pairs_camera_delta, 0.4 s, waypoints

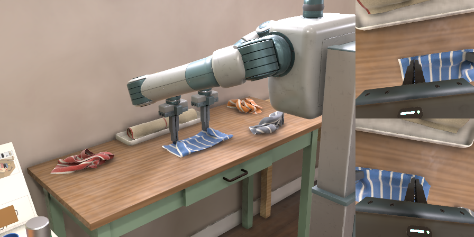R 130 41 1984, 4 94 34, 77 -24 58, 3. L -14 87 1876, 4 94 34, 77 -24 58, 3. Base. Camera 1622, -4 -94 -34

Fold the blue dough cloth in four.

R: position x=-10 y=+13 z=-4 rotation rx=+0.3 ry=+0.0 rz=-0.1 grip=+2 | L: position x=+11 y=+6 z=+11 rotation rx=+0.0 ry=+0.0 rz=+0.0 grip=+2 | base forward=+0 left=+0 turn_left=+0.0
